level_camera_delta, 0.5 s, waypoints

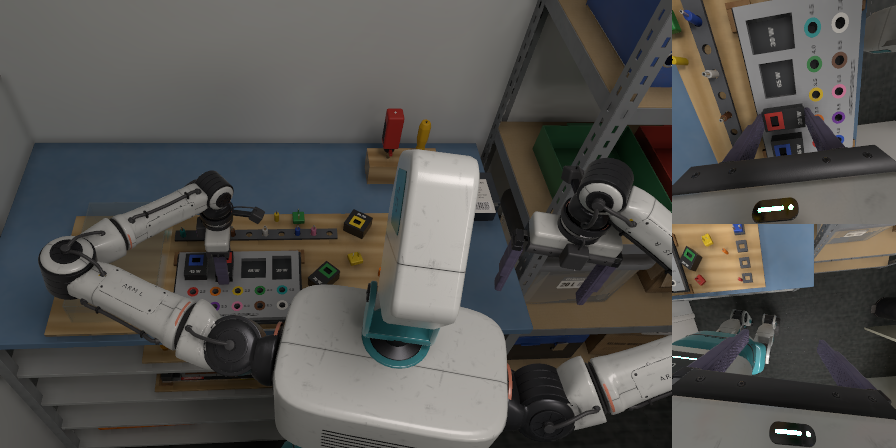R 403 818 533, 0 100 0, 99 0 -16, 128. L -185 1121 765, 0 100 0, 7 0 -100, 71. Base. Camera 2030, 5 78 62, 100 -7 0

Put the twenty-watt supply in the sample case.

R500500500 L500501500500500500515 B500500500
